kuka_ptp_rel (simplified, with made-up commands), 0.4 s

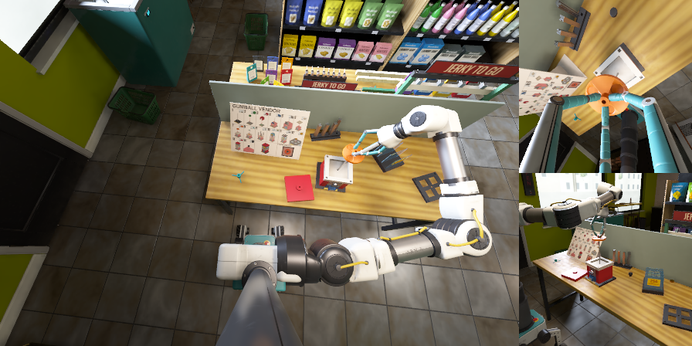R joints 104 83 -90 90 -73 94 0, 475 -427 346, 10 28 -95, -98 -15 -15, 17, tips 0 -16 199, 11 7 199, -14 8 199. Torso joints 367. Base. Camera 57 -10 1126, 36 2 -93, 3 -100 -1

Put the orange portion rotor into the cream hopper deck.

PTP_REL {A1 -0.60, A2 0.19, A3 -0.18, A4 0.18, A5 -0.10, A6 -0.74, A7 -0.24}
GRIP(2.3)
